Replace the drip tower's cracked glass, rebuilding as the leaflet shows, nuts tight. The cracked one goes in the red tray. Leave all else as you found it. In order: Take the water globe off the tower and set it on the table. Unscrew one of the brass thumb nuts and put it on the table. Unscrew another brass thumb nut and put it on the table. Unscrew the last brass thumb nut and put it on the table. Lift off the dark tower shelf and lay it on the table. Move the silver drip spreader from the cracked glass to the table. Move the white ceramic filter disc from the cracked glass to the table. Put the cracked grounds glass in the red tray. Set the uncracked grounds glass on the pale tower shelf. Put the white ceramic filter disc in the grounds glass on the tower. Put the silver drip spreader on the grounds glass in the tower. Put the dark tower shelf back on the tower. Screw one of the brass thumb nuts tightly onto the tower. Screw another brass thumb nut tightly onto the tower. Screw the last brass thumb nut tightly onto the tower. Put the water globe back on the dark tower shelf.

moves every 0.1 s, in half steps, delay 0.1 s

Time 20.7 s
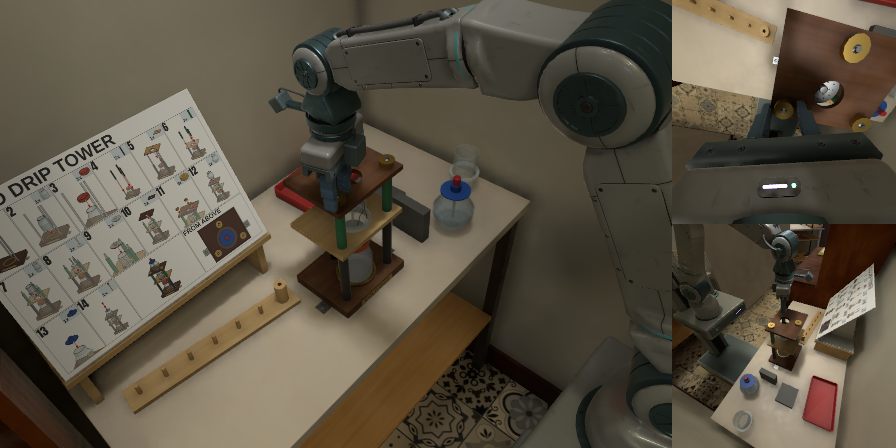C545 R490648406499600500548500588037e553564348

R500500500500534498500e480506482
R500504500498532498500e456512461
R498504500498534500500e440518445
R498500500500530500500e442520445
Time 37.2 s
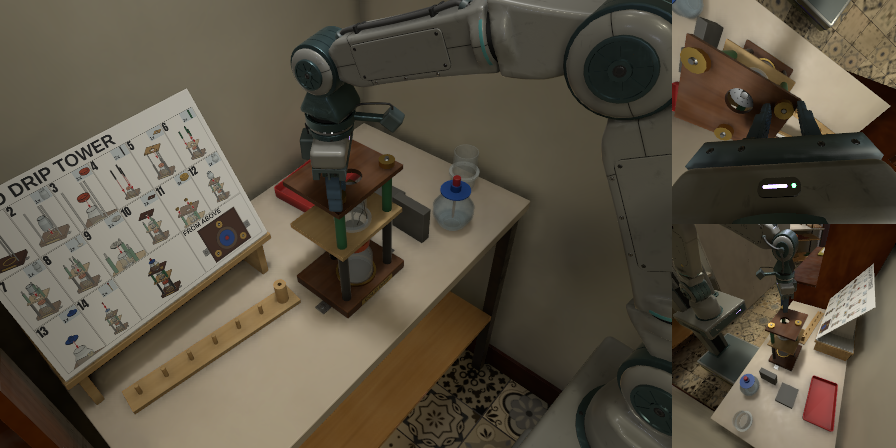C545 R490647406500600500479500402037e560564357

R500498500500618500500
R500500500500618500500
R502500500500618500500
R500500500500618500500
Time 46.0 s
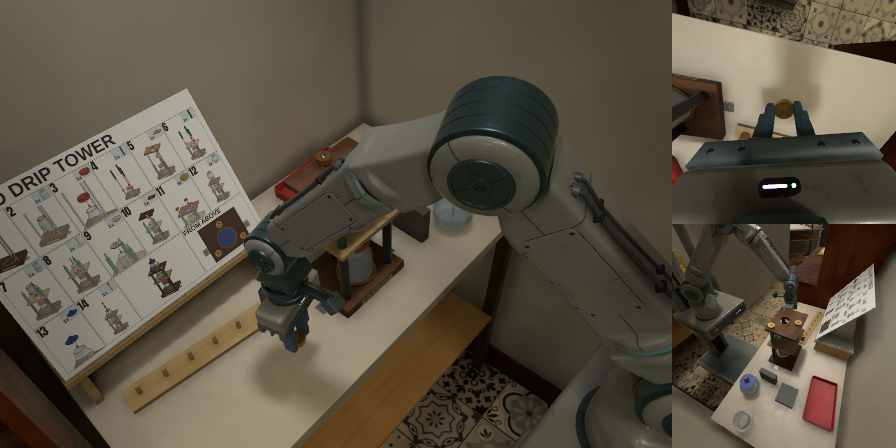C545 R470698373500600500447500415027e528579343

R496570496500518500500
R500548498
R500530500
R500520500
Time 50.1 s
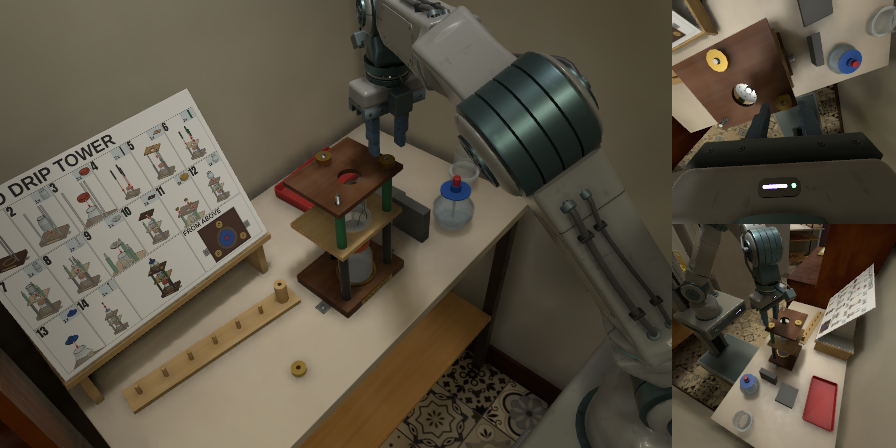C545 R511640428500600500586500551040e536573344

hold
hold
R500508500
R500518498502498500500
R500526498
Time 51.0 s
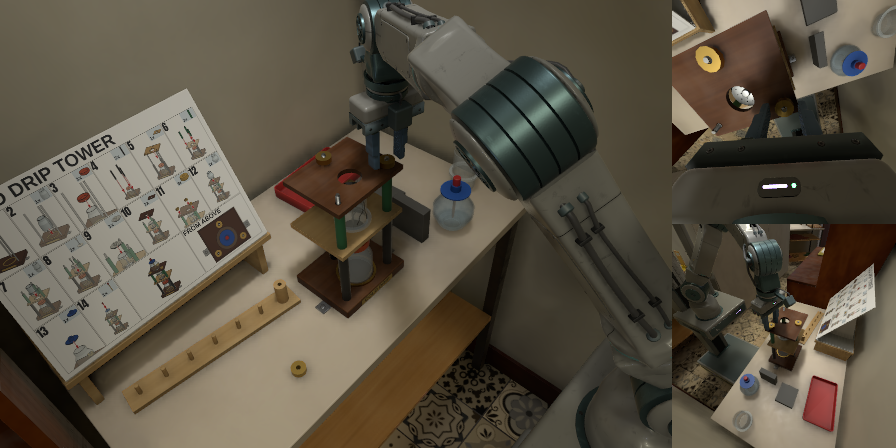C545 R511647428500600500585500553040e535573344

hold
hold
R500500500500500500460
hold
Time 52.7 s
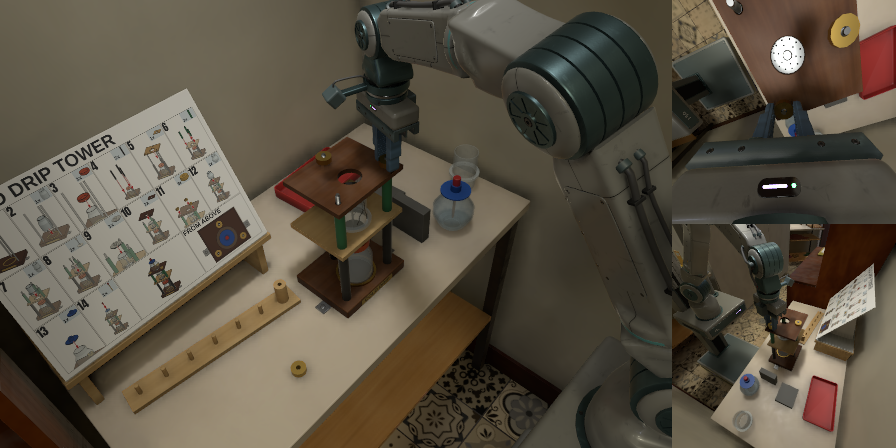C545 R511648428501600500443500582026e546568350

R498498498500382504500
R498498498500384504500e517494508
R498498498500384504500
R498498498500384504500
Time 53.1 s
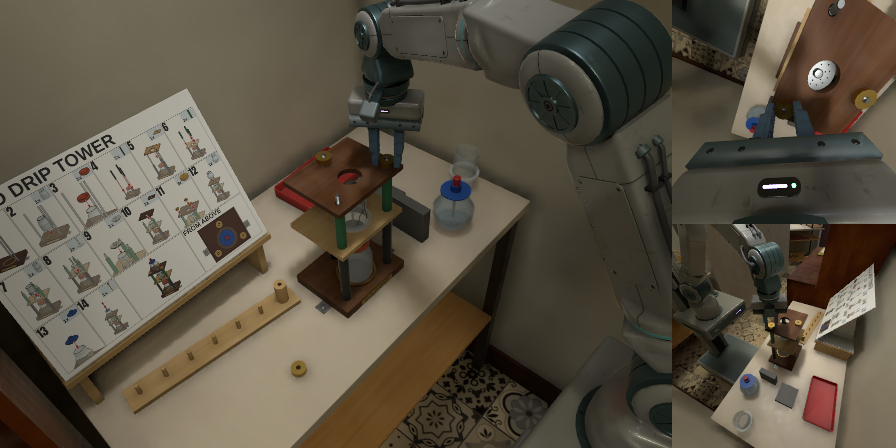C545 R511648428501600500401501514026e551566352

R498498496500384504500
R498498496500384504500
R498498496498384502500
R498498496498384502500
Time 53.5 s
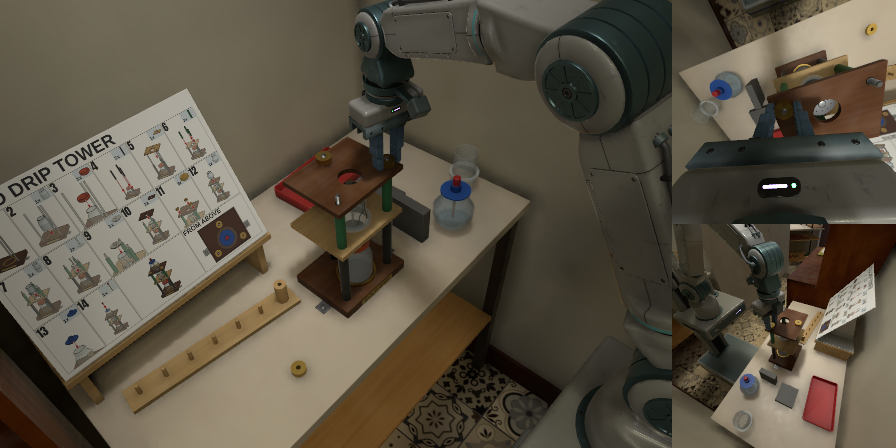C545 R511648428501600501422501437026e554565354

R498498496498384502500
R498498496498382502500
R498498496498382502500
R498498496498384502500
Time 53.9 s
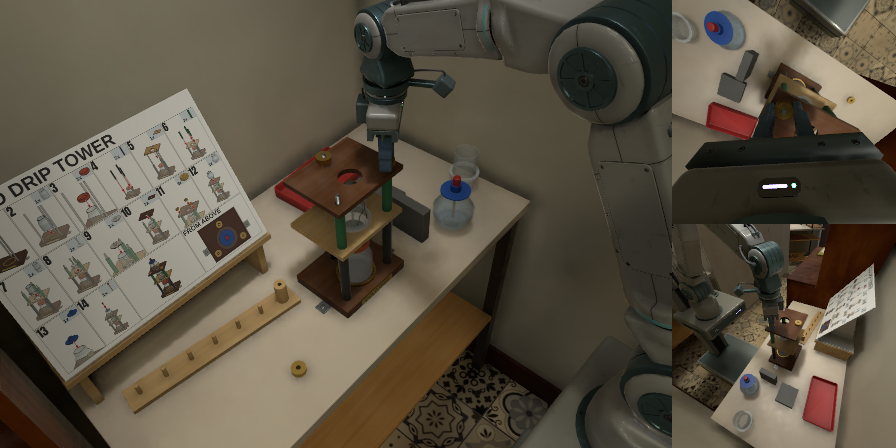C545 R511648428501600501493501400026e558565357

R498498496498384502500
R498498496498384502500
R498498496498384500500
R498500496500384500500
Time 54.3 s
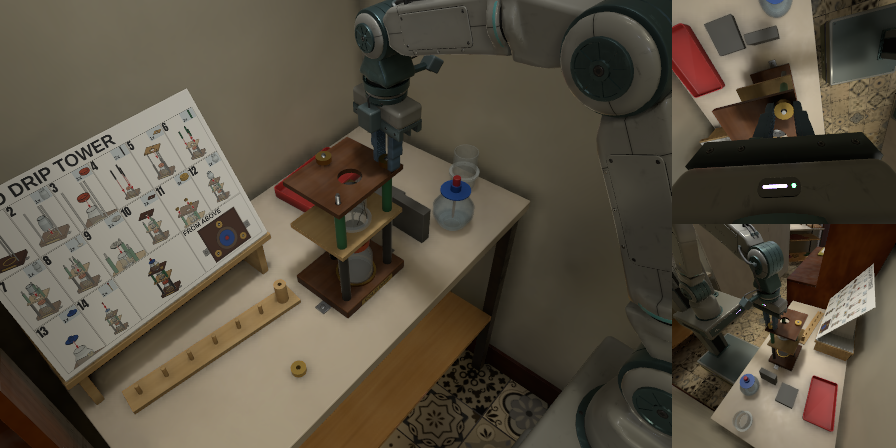C545 R511648428500600501568500427026e561564359

R498500496500384500500
R498500496498384500500
R498500496498382500500
R498500496498388500500e507500507
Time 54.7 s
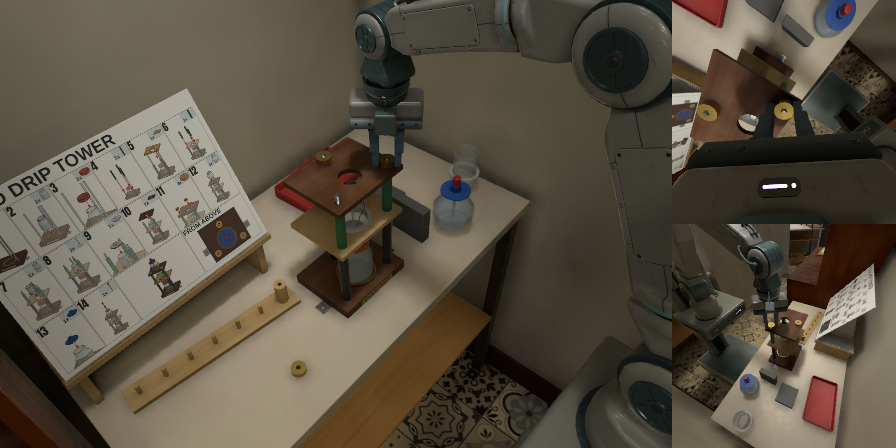C545 R511648428500600501600500499026e564564361

R498500496498416500500
R498500496498444500500
R498500496498460500500e519504514
R498502496498466500500e538508534
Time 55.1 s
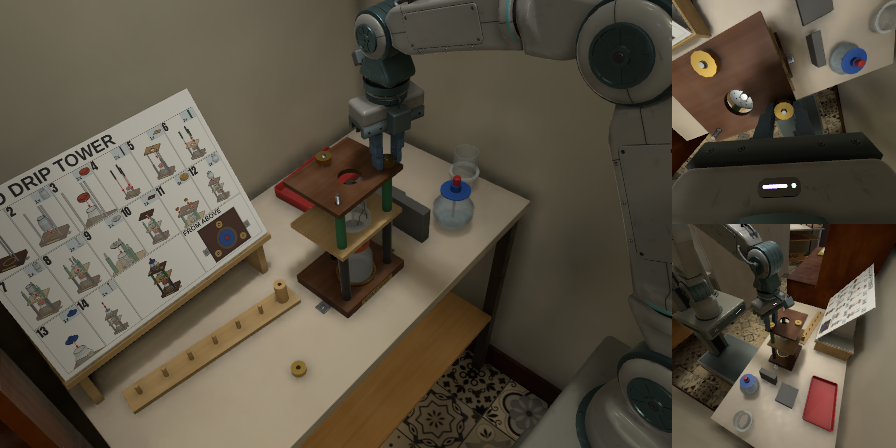C545 R511648428500600501586499552026e565564362

R498502496498466500500e557512551
R498502496500466500500e564518561
R498500496500472500500e556520555
R498500496500484500500
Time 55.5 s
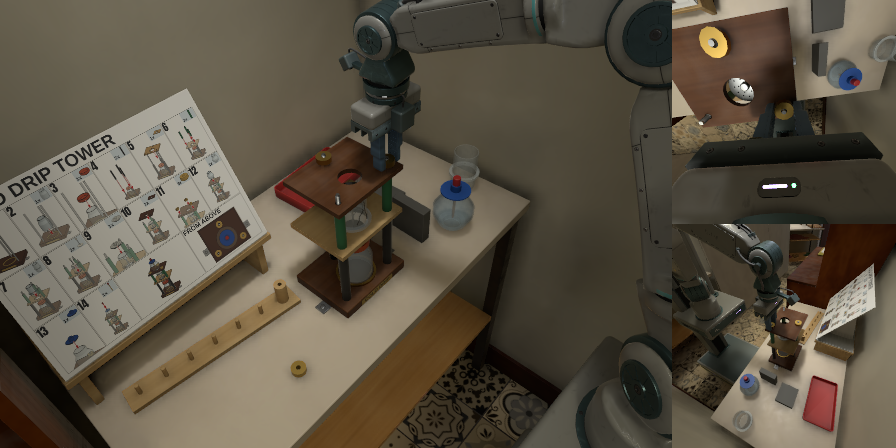C545 R511648428500600501573499569026e575566371

hold
hold
R498500496500502500511
hold
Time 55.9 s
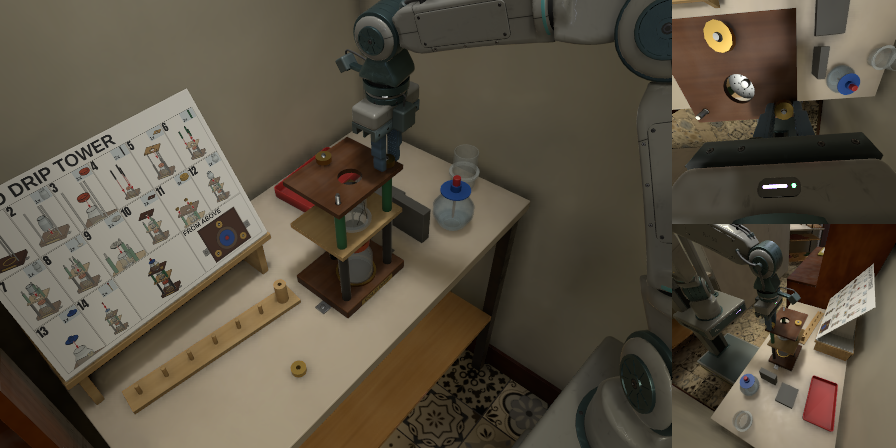C545 R511648428500600501567500574026e579568375

hold
hold
R502500502500504500500
R500500502500538500500
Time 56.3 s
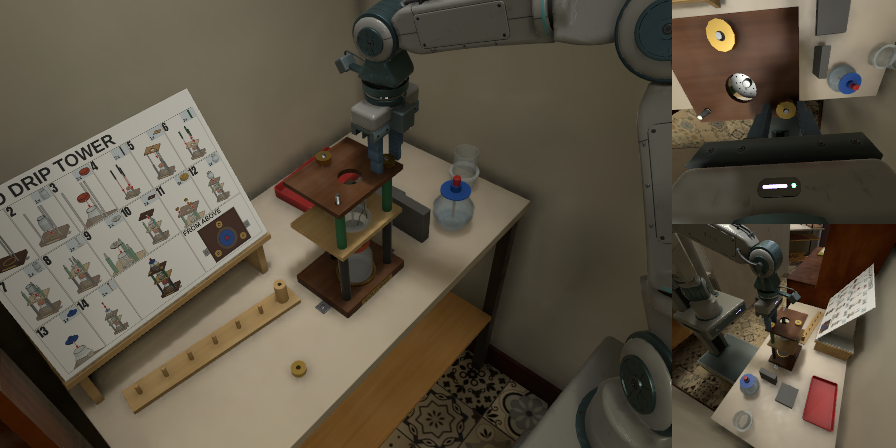C545 R511648427500600501568500574037e579568374

R500500500500582500500
R500498500500610500500
R500498500500616500500
R500500500500618500500
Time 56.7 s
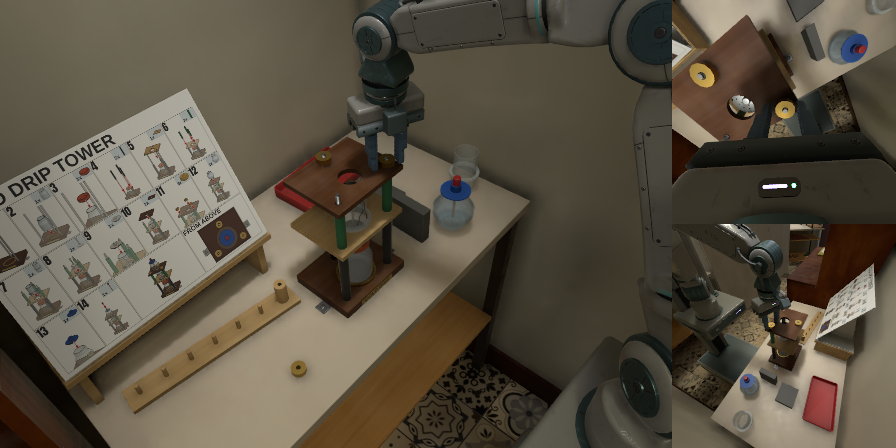C545 R511648427500600500597500525037e577567372

R500500500500618500500
R500498498500618500500
R500500500500616500500
R500500500500616500500
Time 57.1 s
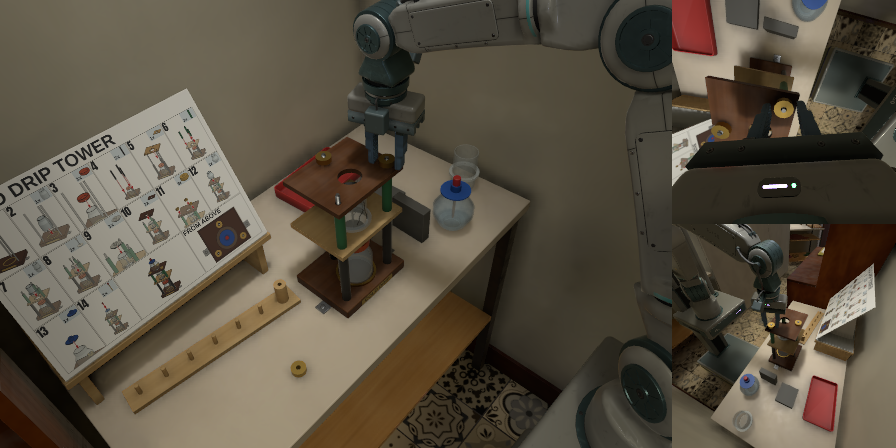C545 R511648427500600500584500445037e573566369

R500500500500618498500
R500498500500618498500
R500500500500618500500
R500500500500618500500
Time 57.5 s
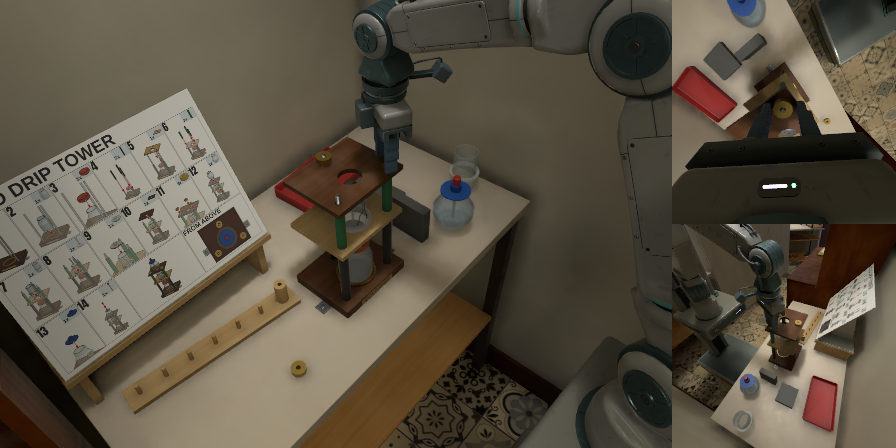C545 R511648428501600500517500401037e570565366

R500500500500618500500
R500500500500618500500
R500500500500618500500
R502498500500618498500
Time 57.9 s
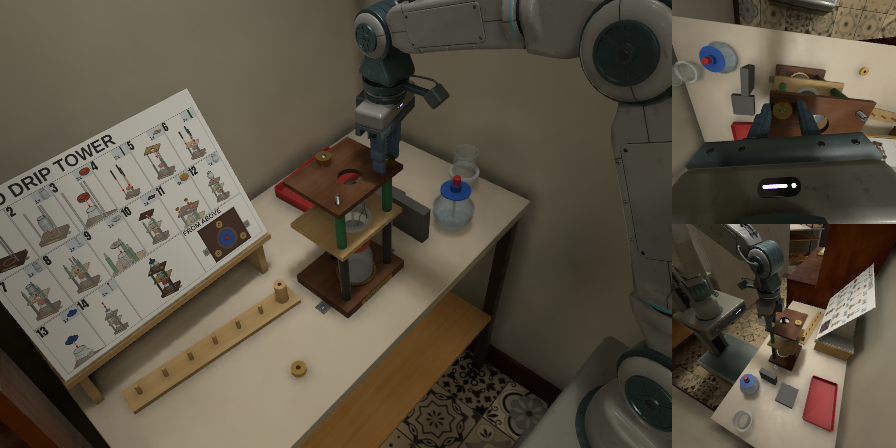C545 R511648428500600500438500421037e567565363

R500498500500618500500
R500500500500618500500
R500500500500618500500
R500500500498616500500
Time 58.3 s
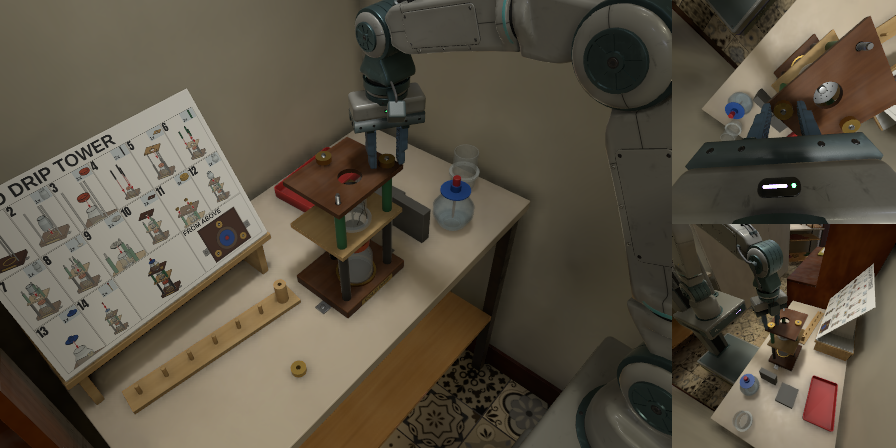C545 R511647428500600500400500492037e564564361

R500500500498616500500
R502500500500618500500
R500500500500618498500
R500498500500618498500
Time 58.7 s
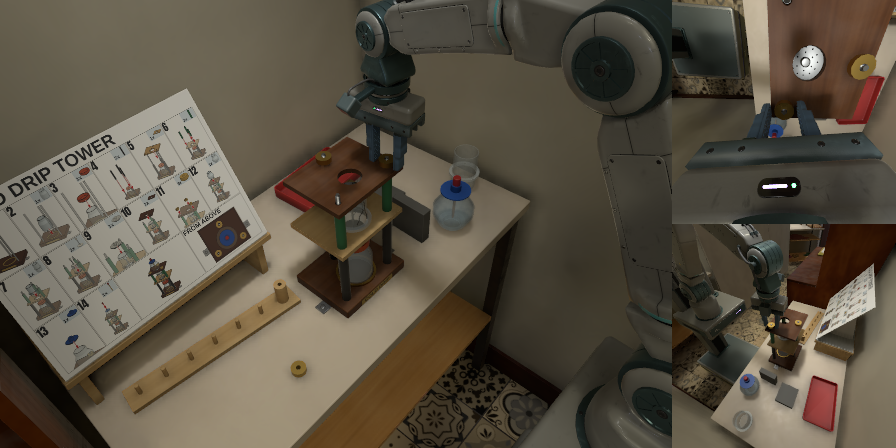C545 R511647428500600500427500568037e561564359

R500498500500618500500
R500500500500618500500e493500493
R500500500500618500500
R500500502500618500500
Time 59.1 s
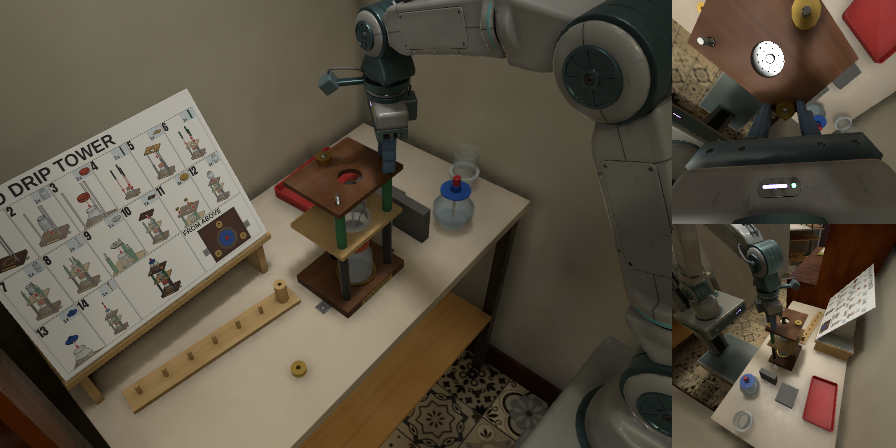C545 R511647428500600500501500600037e559564357

R500500500500616500500
R500500500498592500500
R502500500498562498500
R500500500500544498500
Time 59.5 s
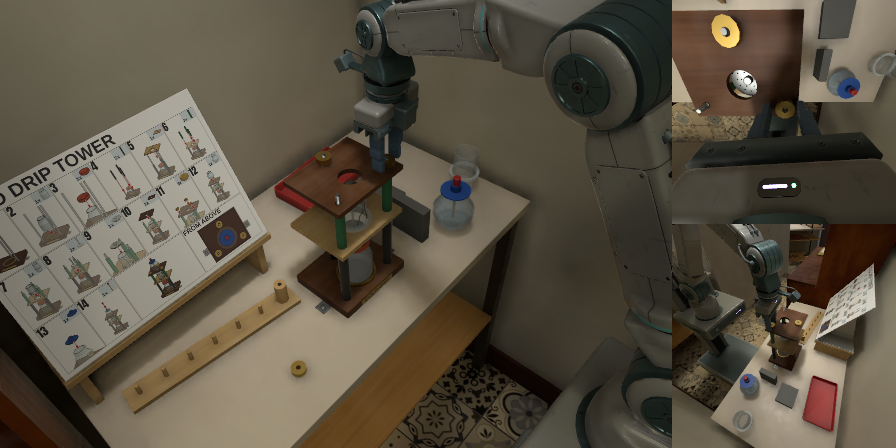C545 R511647428500600500566500575037e556565355

R500502500500538500500e483502490
R502504500500536500500e458510477
R502504500498536500500e432522462
R498500500500528500500e438522465
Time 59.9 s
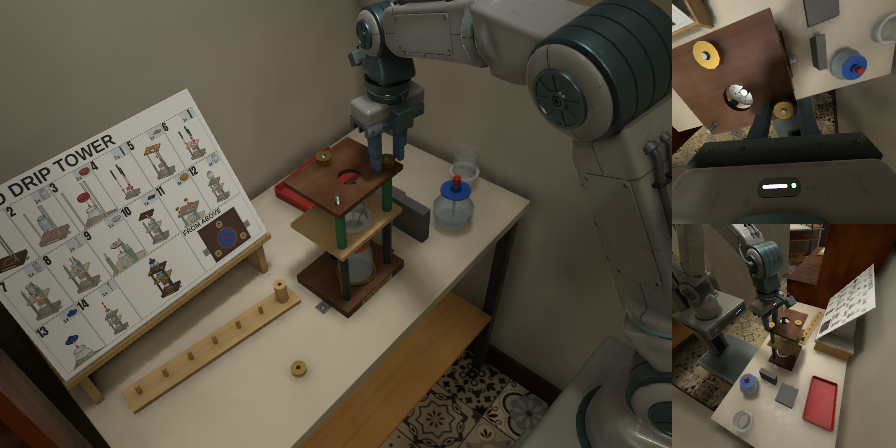C545 R511648428500600500584500554037e552566353

R498496500
hold
hold
R500500500500500500463
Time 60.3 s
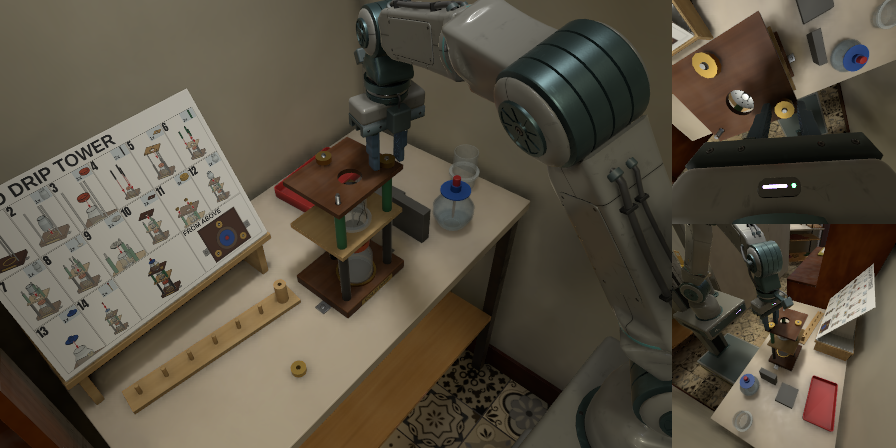C545 R511647428500600500589500546037e544568348

hold
R498500500
R498500500500500500500
hold
R498500500500472500500
R498500500500426500500
